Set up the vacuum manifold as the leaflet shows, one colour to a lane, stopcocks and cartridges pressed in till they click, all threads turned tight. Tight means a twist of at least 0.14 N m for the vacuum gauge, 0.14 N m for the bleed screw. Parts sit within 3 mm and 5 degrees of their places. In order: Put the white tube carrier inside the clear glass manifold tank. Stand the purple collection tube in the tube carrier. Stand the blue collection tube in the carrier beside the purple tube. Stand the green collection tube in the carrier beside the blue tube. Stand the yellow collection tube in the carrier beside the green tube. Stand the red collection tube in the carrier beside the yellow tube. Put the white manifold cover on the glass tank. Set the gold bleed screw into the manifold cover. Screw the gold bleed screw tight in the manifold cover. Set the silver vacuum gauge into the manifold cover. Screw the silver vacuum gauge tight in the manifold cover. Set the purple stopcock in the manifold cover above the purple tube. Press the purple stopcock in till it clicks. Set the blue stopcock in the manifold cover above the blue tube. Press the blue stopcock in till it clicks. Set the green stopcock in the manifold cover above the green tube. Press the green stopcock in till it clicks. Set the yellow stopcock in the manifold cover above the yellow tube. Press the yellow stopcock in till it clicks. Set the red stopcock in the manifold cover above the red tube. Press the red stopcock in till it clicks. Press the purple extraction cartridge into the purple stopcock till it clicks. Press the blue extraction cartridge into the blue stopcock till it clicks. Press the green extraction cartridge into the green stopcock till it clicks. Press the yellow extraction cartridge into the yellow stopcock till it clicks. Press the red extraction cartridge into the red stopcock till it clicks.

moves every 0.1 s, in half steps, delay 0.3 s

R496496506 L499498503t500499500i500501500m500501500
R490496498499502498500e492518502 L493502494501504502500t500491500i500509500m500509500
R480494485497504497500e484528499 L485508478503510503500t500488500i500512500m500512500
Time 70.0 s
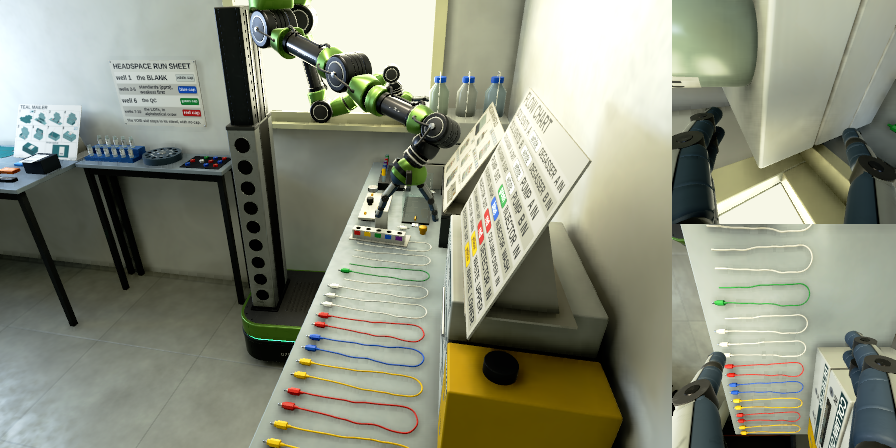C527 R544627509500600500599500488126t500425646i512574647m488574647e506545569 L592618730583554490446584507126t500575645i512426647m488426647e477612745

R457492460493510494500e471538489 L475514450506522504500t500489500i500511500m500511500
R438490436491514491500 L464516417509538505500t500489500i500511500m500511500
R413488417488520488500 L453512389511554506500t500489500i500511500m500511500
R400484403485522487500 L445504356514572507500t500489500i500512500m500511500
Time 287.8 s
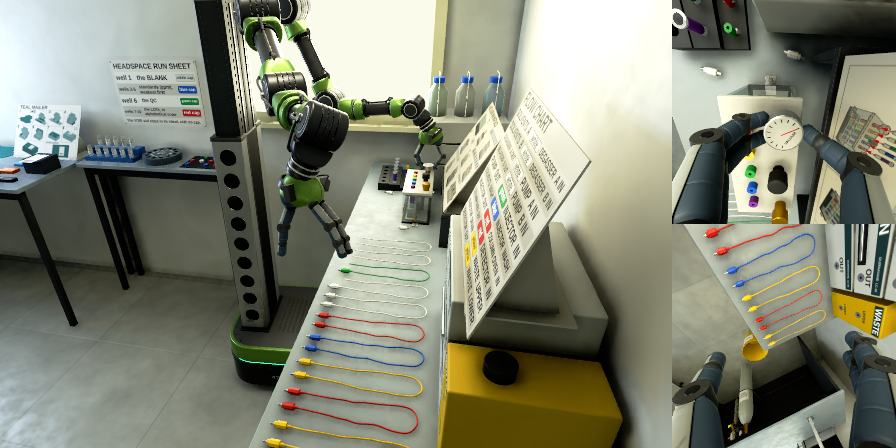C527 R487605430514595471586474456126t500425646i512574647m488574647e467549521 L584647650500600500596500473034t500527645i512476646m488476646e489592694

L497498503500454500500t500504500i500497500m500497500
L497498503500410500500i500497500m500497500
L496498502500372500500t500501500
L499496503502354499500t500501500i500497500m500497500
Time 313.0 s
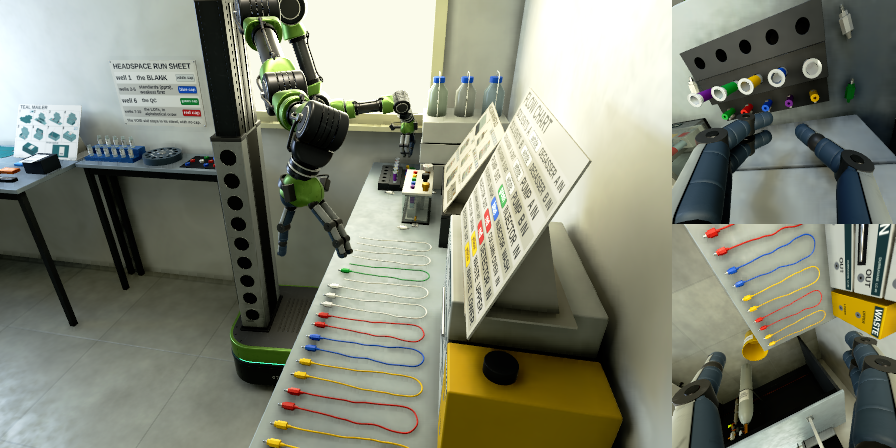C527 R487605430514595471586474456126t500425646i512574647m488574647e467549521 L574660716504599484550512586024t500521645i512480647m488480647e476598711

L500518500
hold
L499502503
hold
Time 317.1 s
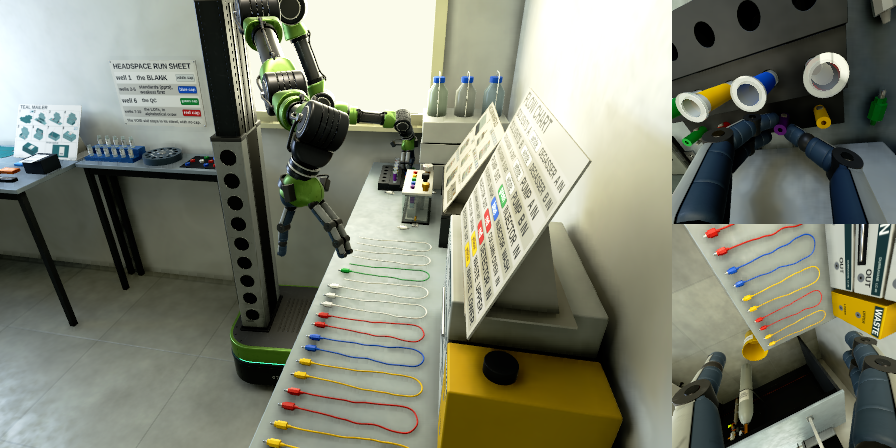C527 R487605430514595471586474456126t500425646i512574647m488574647e467549521 L575675715503599484550513586007t500507642i512486645m488480647e480597711

L498460496499494494500
L495424489499486494500
L488396479500478496500
L486372460500464500500
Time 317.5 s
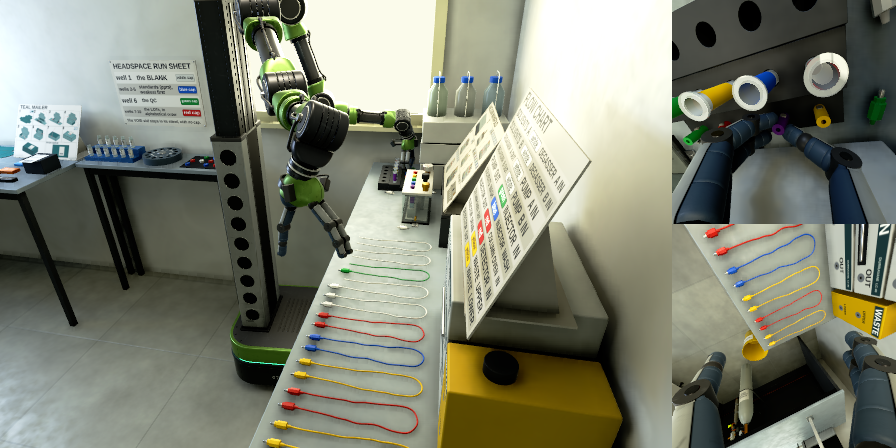C527 R487605430514595471586474456126t500425646i512574647m488574647e467549521 L575673715504599484549512586007t500507642i512485646m488480647e479597711

L487362444500450504500
L486366427499436507500
L486382416496426506500
L481412407492422497500
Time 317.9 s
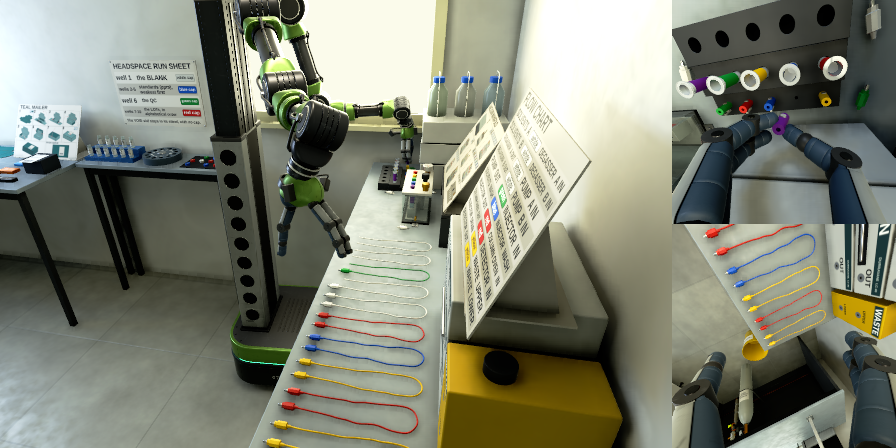C527 R486605431514595471586474456126t500425646i512574647m488574647e467549521 L573655710508599485535511593007t500507642i512485646m488480647e477598709

L475446403487422486500
L474480402480426476500
L478506404473428471500
L487516409467430471500
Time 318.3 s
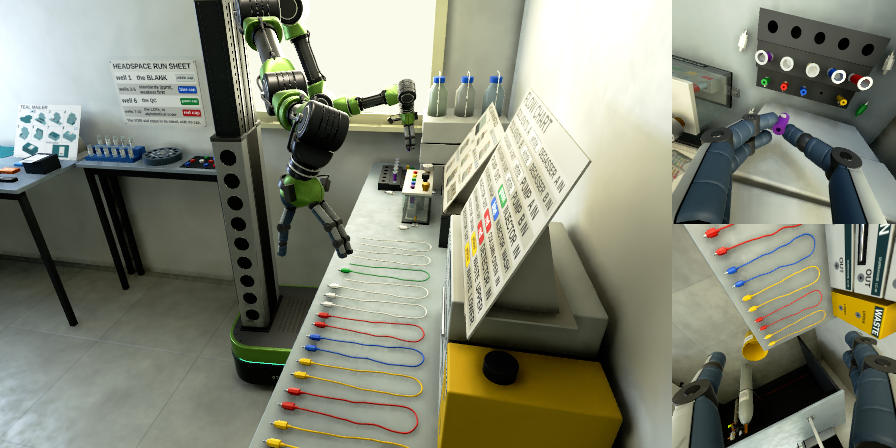C527 R487605430513595471586475456126t500425646i512574647m488574647e467549521 L572639695515598486495515599007t500507642i512485646m488480647e481597705

L496518414464430475500
L497514418460428481500
L494512421460428485500
L491506423460426490500
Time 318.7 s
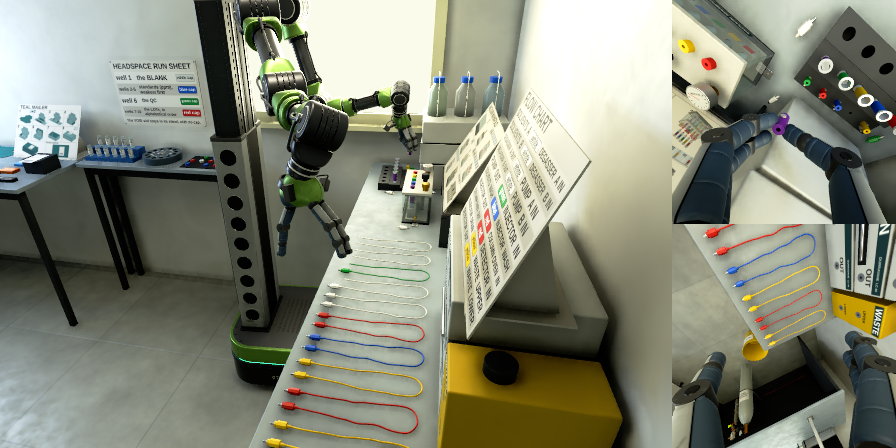C527 R486605430514595471586474456126t500425646i512574647m488574647e467549521 L570640680537591482462533586007t500507642i512485646m488480647e476598704

L488498426460426494500
L487490429460424499500
L488486431462424504500
L487484424463424510500
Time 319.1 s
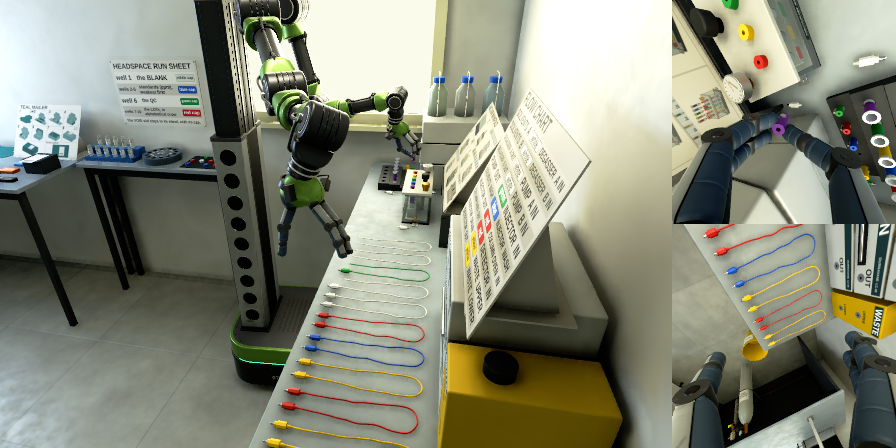C527 R487605430514595471586474456126t500425646i512574647m488574647e467549521 L570642667551584481436552557007t500507642i512485646m488480647e474598703

L488484417466426518500
L487486414470426525500
L487490415477426531500
L488492417485426538500
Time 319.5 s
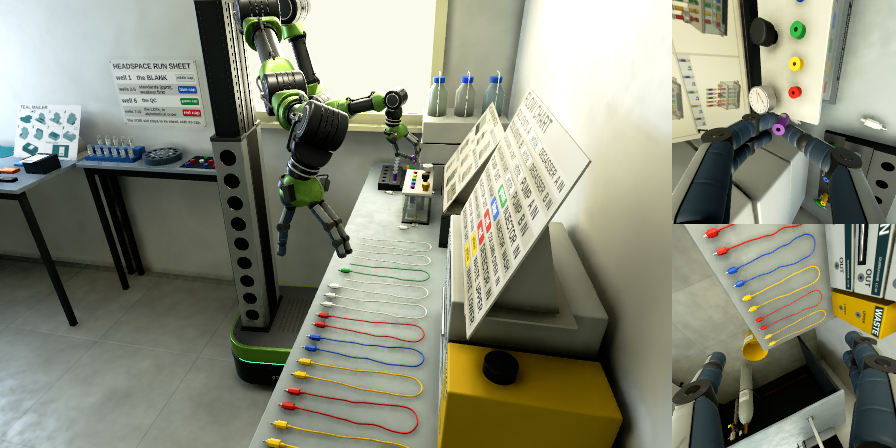C527 R486605430514595471586474456126t500425646i512574647m488574647e467549521 L568639655555582487419557514007t500507642i512485646m488480647e476597700

L486492418491428544500
L483490420498432547500
L477488422505434548500
L477484421507430543500
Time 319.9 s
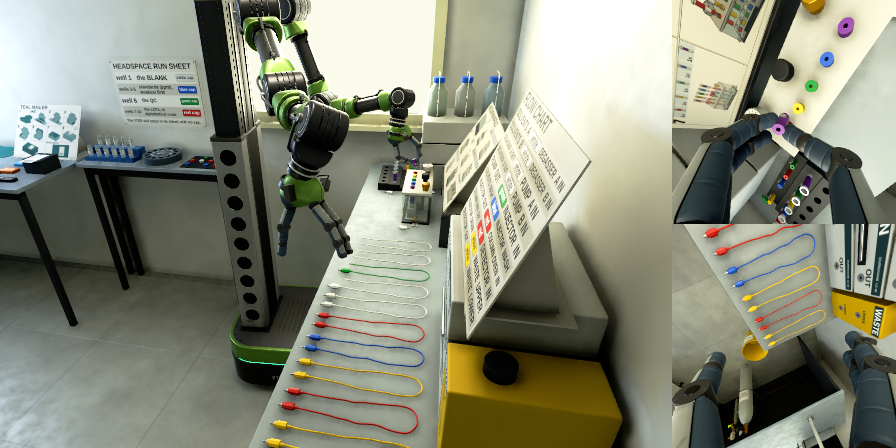C527 R487605430514595471586474456126t500425646i512574647m488574647e467549521 L567639641542591498412540474007t500507642i512485646m488480647e486593692

L477482416508428536500
L480484414505428524500
L485490421502432514500
L489496437500446504500
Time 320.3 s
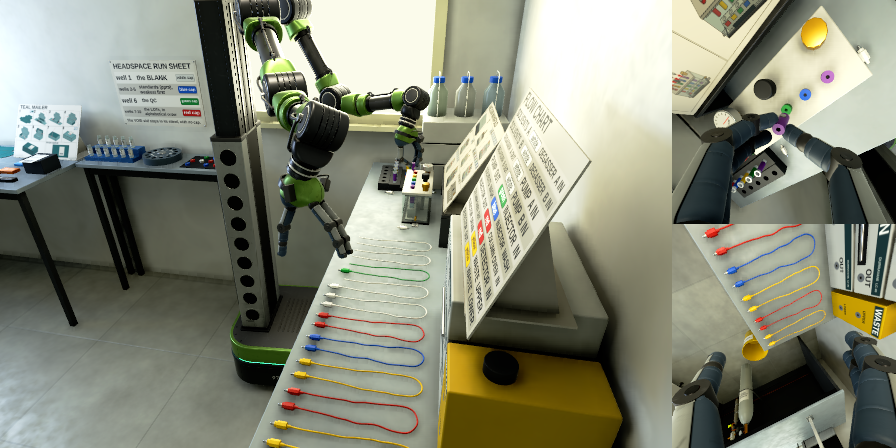C527 R487605430513595471586474456126t500425646i512574647m488574647e467549522 L563637628517598512421521442007t500507642i512485646m488480647e497585682

L492502455498460501500
L494506472497476499500
L496508486497486499500
hold
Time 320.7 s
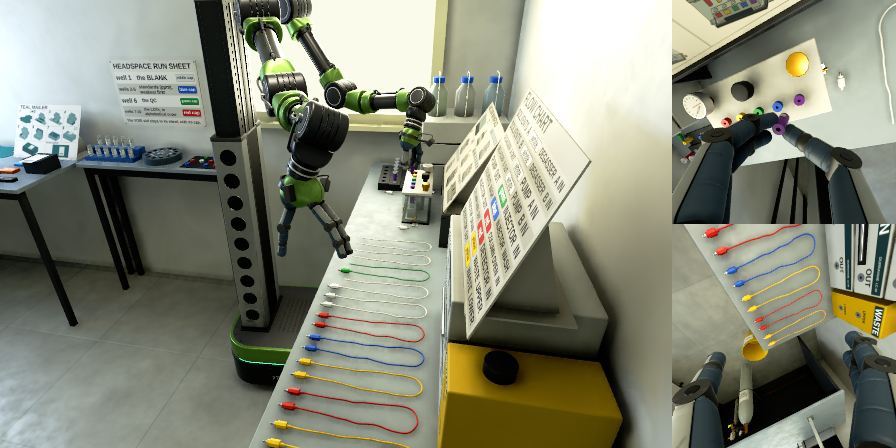C527 R487605430514595471586474456126t500425646i512574647m488574647e467549522 L561636617506598517442517420007t500507642i512485646m488480647e500581675

hold
hold
hold
hold
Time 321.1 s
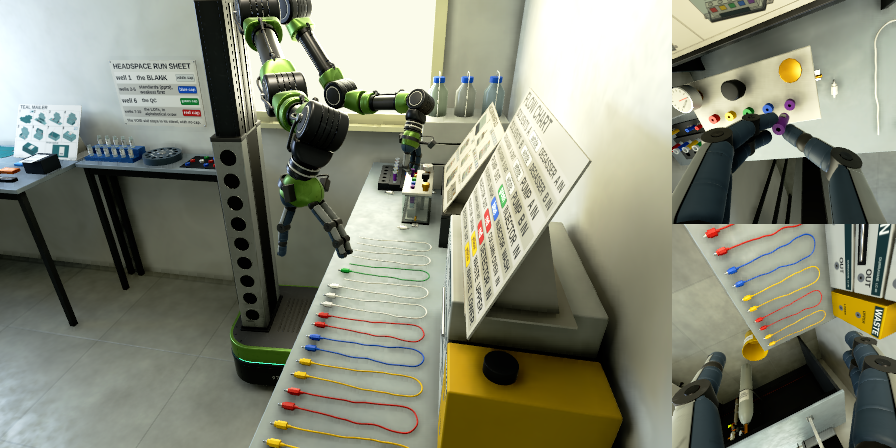C527 R487605430514595471586474456126t500425646i512574647m488574647e467549522 L561637615505598517447517417007t500507642i512485646m488480647e500581675

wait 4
L499506498504498500500
L500512496506498499500
L501520493508498498500
L502524495508498498500
L503524497506498499500
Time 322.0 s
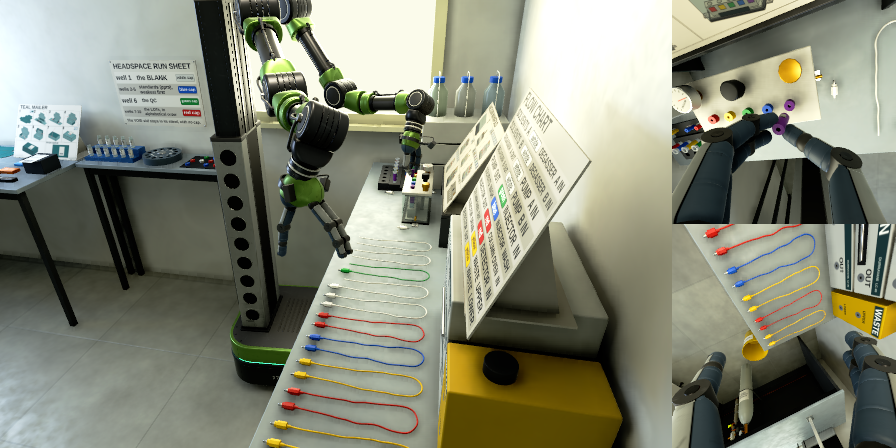C527 R487605430514595471586474456126t500425646i512574647m488574647e467549522 L561638614505598518448518417007t500507642i512485646m488480647e500580674

L502520499
L499516503
L497510503
hold
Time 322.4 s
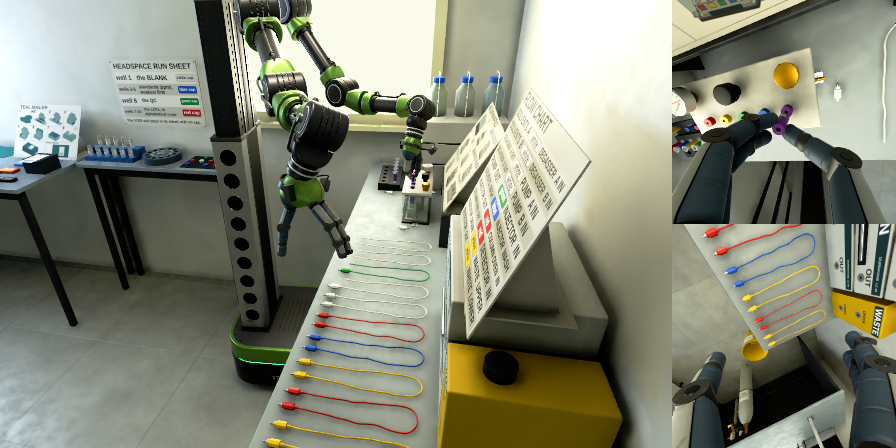C527 R487605430514595471586474456126t500425646i512574647m488574647e467549522 L562642613505597522449521417007t500507642i512485646m488480647e502578672

L495504504
hold
L497504503
L497504503
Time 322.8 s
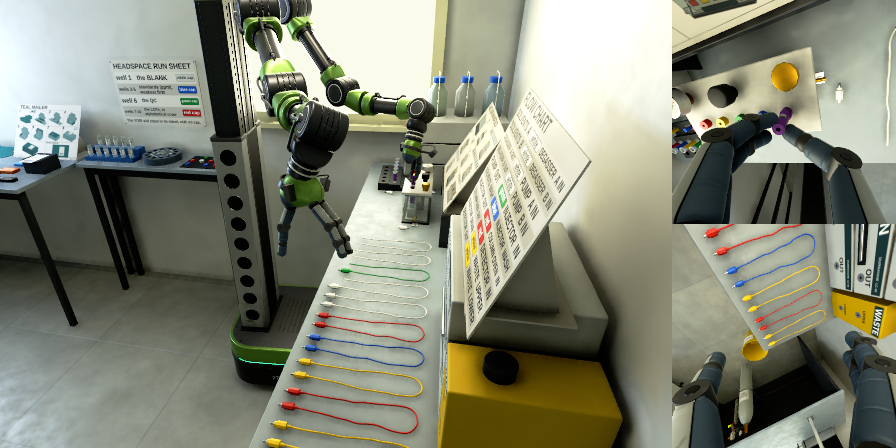C527 R487605430514595471586474456126t500425646i512574647m488574647e467549522 L562644613505597522449522417007t500507642i512485646m488480647e502578672

L499506503
L499506503
L499508503
hold
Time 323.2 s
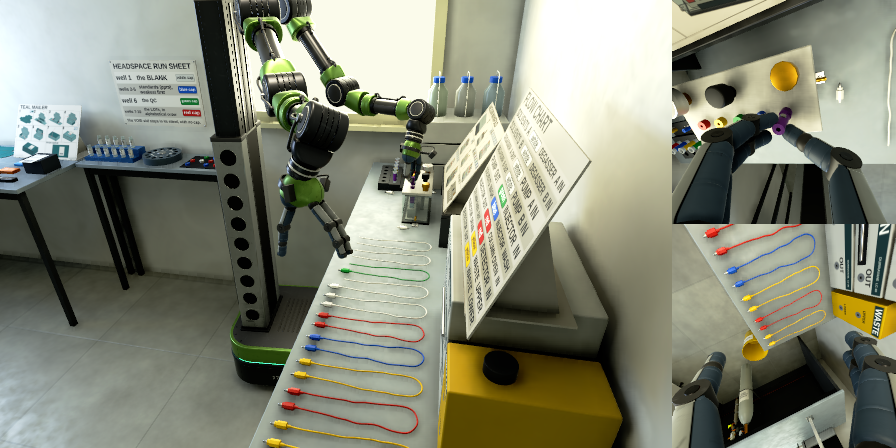C527 R487605430514595471586474456126t500425646i512574647m488574647e467549522 L562645613505597522449522417007t500507642i512485646m488480647e502578672

hold
hold
hold
Lt500504500i500496500
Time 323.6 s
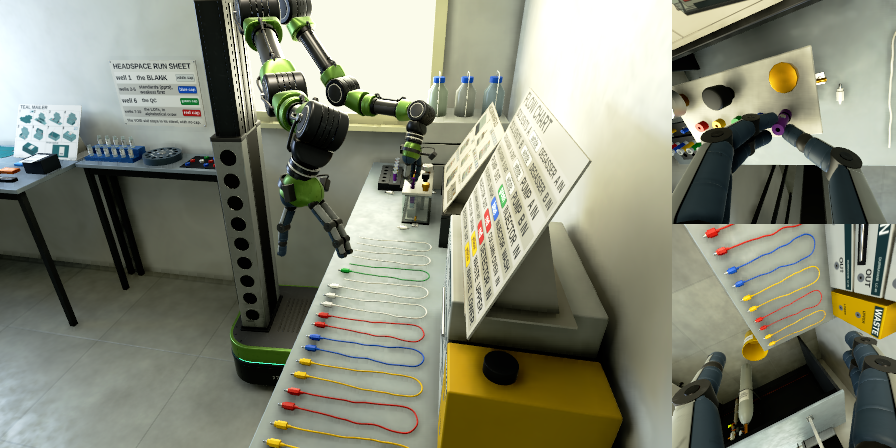C527 R486605430514595471586474456126t500425646i512574647m488574647e467549522 L562646613505597522449522417007t500506642i512485646m488480647e502578672

Lt500505500
Lt500504499i500497499
Lt500505500i500497499
L496498502t500503501i500499500
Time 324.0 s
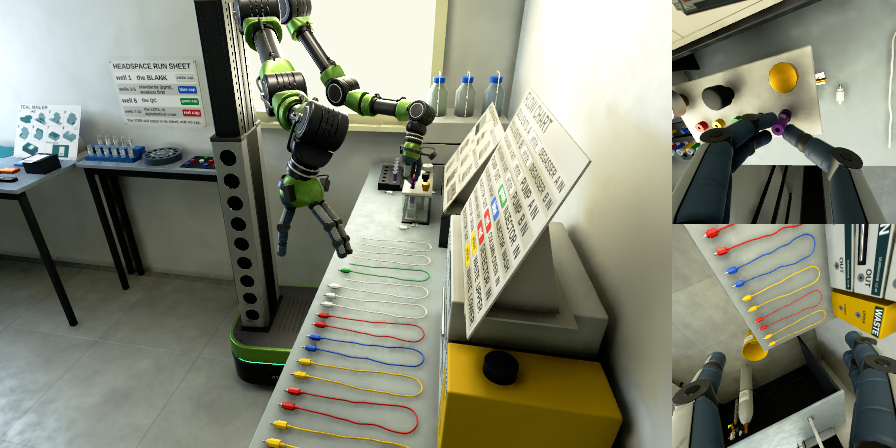C527 R487605430514595471586474456126t500425646i512574647m488574647e467549522 L562646613505597522449522417010t500509641i512483645m488480647e502578671

Lt500502502i500500501
Lt500501502i500502501
Lt500501502i500502501
Lt500502502i500501501
